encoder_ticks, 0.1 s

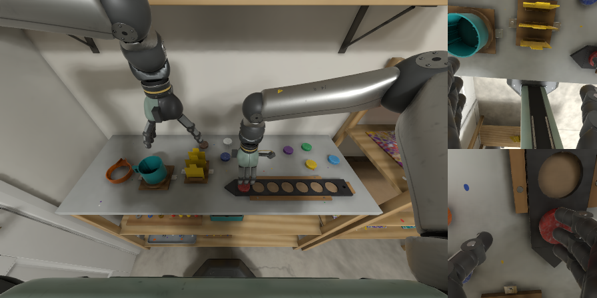R joints 109 22 -114 108 -69 13 -6, 481 -83 47, -2 0 -100, -100 -1 2, 67, tips 0 -43 145, 23 43 147, 0 42 147, -23 43 147. L joints 144 29 -123 114 -69 41 -101, 463 151 254, 0 0 -100, 0 -100 0, 126, tips 0 76 145, 23 -74 147, 0 -74 147, -23 -74 147. Torso joints 702. Base. Camera 135 1 567, 68 0 -74, 0 -100 0
3286,2294,749,3272,1267,2193,1981,67,0,-43,145,23,43,147,0,42,147,-23,43,147,3691,2375,650,3342,1268,2515,898,126,0,76,145,23,-74,147,0,-74,147,-23,-74,147,702,0,0,2048

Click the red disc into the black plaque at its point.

3299,2313,737,3224,1262,2207,1915,67,0,-43,145,23,42,147,0,42,146,-23,43,147,3691,2376,651,3343,1268,2515,900,126,0,76,145,23,-74,147,0,-74,147,-23,-74,147,702,0,0,2048
